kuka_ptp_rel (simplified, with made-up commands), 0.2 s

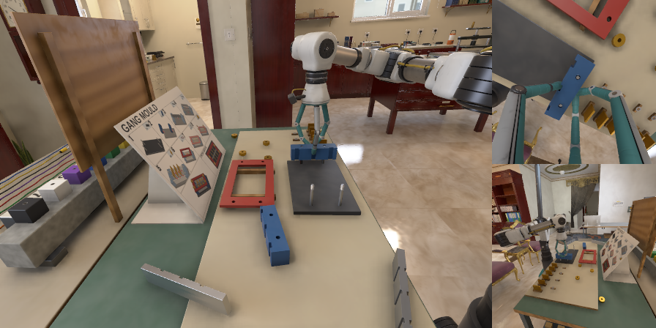R joints 110 103 -89 118 -86 104 -62, 327 -462 78, -1 0 -100, -20 -98 0, 19, tips 0 -30 198, 4 7 195, -5 7 196. Torso joints 255. Base. Camera 605 230 417, -8 -88 -47, -99 12 -6

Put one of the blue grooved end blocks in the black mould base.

PTP_REL {A1 -0.37, A2 0.19, A3 -0.31, A4 0.15, A5 -0.26, A6 -0.63, A7 -0.08}
GRIP(31.9)
